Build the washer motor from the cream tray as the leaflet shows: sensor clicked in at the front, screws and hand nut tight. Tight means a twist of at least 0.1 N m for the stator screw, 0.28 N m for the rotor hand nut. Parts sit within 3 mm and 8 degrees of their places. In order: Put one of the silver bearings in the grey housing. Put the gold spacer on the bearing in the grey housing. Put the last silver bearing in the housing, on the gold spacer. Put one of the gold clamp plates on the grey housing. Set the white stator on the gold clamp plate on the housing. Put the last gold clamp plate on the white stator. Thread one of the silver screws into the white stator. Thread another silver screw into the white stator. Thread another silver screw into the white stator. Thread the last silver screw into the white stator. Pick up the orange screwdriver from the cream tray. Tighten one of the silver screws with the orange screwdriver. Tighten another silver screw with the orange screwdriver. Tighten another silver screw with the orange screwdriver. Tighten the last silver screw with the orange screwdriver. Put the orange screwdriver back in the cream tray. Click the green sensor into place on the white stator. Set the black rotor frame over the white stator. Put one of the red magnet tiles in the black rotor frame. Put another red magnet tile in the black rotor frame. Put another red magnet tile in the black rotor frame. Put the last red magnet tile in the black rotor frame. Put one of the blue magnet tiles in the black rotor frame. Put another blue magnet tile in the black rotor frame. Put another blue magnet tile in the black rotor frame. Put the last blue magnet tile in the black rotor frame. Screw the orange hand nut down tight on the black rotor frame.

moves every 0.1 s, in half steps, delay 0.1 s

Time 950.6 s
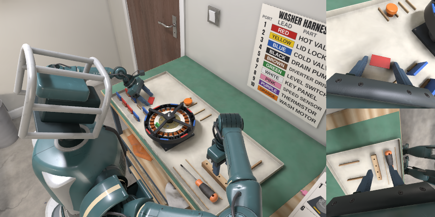C542 R538683370500600500417500444046e530625296 L469716505563576487480500402070e365656488

hold
hold
hold
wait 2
L500500500500500500460
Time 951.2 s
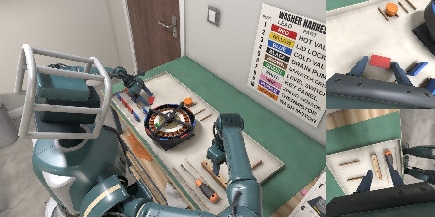C542 R538683370500600500417500444046e530625296 L469716505563577487480500402070e365656488

L501500498500500500460
L501500498500500500460
L500500500500500500460
L500500500500500500490
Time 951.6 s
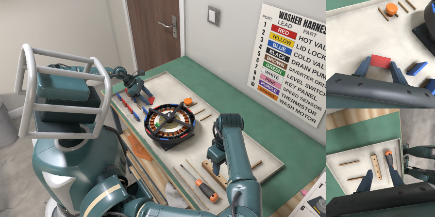C542 R538683370500600500417500444046e530625296 L469716504563577487480500402055e365656488

L500500500500500500490
L500500500500500500490
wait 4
L500484500501500503500
L502472501501500507500
L503476503504500517500
L503490503505500528500
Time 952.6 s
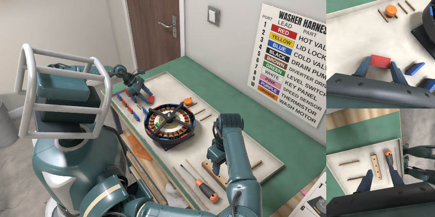C542 R538683370500600500417500444046e530625296 L469713505561578488480500402055e366656488

L502498505508500538500
L501502507508500543500
L501502507508500543500
L502502505510500543500
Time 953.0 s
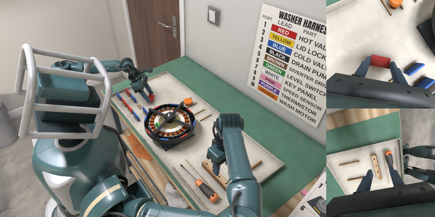C542 R538683370500600500417500444046e530625296 L470712506539592492480500402055e375654492

L502500505509500545500
L502500505509500545500
L500500504509500545500
L499498506510500543500e582482502
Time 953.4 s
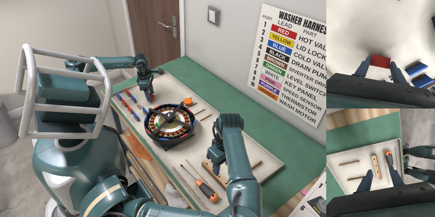C542 R538683370500600500417500444046e530625296 L470713507508600498480500402055e392651496

L499496506510500543500
L502496505510500543500
L502496505509502545500
L502496505507502544500
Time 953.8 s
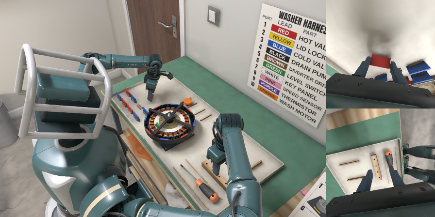C542 R538683370500600500417500444046e530625296 L470712508476597505480500402055e410648495

L502494505508500543500
L502494505510500543500e589494470
L502494505509500541500
L505490504508500538500
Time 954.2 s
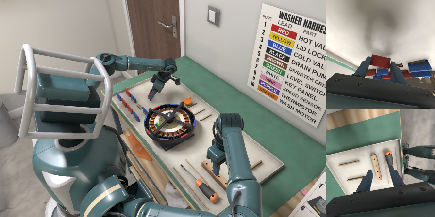C542 R538683370500600500417500444046e530625296 L470711510446583511480500402055e428648491

L503494503507502534500e562514467
L501498503506502527500
L501506503505500515500
L499514502503500508500
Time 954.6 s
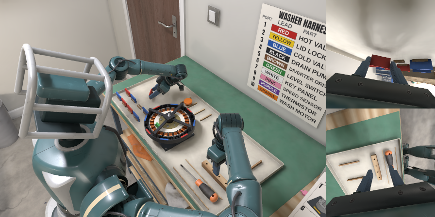C542 R538683370500600500417500444046e530625296 L471710511427567515479500402055e442650484

L500512500
hold
hold
hold
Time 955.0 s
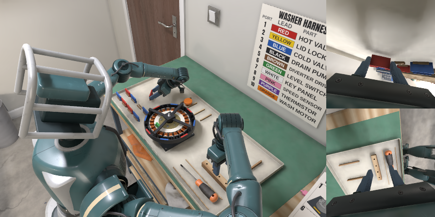C542 R538683370500600500417500444046e530625296 L471712511425564516479501402055e444652483

hold
L500500500498500499500
hold
L500504500
L500508500
L500512500
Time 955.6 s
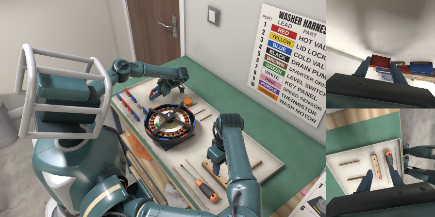C542 R538683370500600500417500444046e530625296 L471712511425565516479500402055e443652483

L500512500
L500510500
L500500500
hold
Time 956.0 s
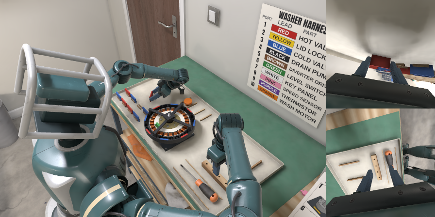C542 R538683370500600500417500444046e530625296 L471714511425564516479500402055e444654482

hold
hold
hold
hold
L500500500500500500515
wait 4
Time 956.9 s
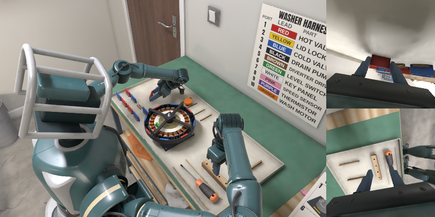C542 R538683370500600500417500444046e530625296 L471714511425564516479500402055e444653483

hold
hold
hold
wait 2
L504482500
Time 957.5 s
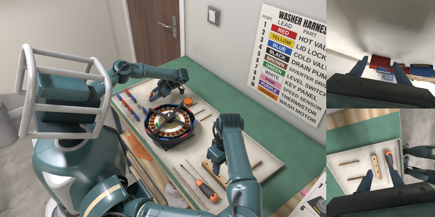C542 R538683370500600500417500444046e530625296 L471714511425565516479500402070e444653483

L512464498
L517446496
L517442496
L512448498
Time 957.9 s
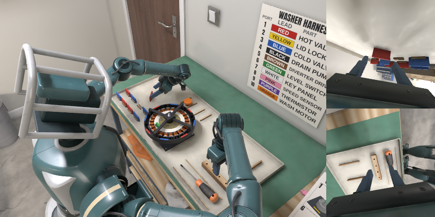C542 R538683370500600500417500444046e530625296 L473706510425564516479500402070e445649481

L509466499
L504484500
hold
hold
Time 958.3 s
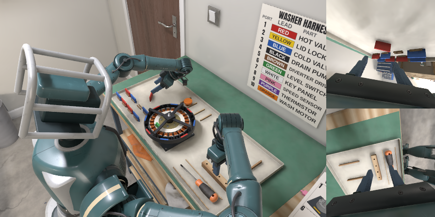C542 R538683370500600500417500444046e530625296 L475700510425564516479500402070e448643479

hold
L499502502498510495460e487482505
L498504504496522490460
L497506507493536482461
L495510511489548476500
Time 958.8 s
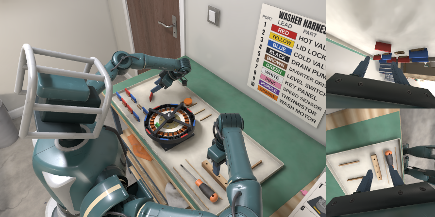C542 R538683370500600500417500444046e530625296 L475700511429567520472499404056e445640480

L495512511483562469500
L496514509475572466500
L496514505468578467500e377502544
L495514502465580470500
